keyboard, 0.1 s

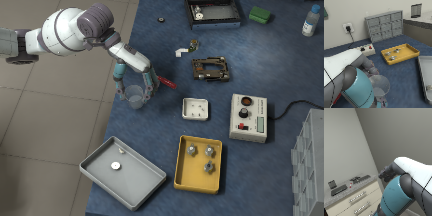R -665 1029 487, 86 48 19, 39 -35 -85, 119, tips 21 -14 152, 30 130 154, 6 130 155. L -2 1214 1096, 6 92 -38, -98 12 13, 45, tips 21 -23 153, 29 -89 155, 6 -88 154. Camera 1296, 5 76 65, 100 -7 0

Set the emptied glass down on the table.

L> f8 w1 k3 q1 j2 x15
